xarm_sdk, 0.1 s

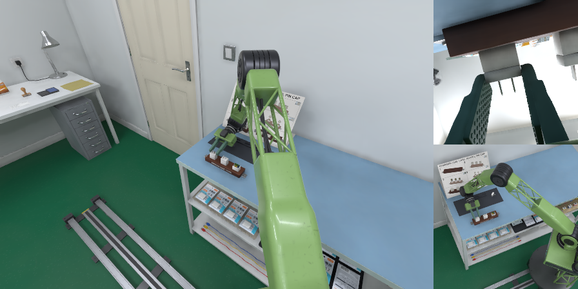R 782 76 853, -66 68 -33, -71 -70 -1, 32. Head -9 39. Camera 23 181 1526, 77 -12 -63, -16 -99 0
arm.set_servo_cartesian([781.5, 76.1, 852.9, -178.7, 70.8, -44.3])
arm.set_gripper_position(263)
head.move(-9.2, 38.9)

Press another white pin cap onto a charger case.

arm.set_servo_cartesian([781.4, 76.0, 842.5, -179.2, 69.8, -44.8])
arm.set_gripper_position(175)
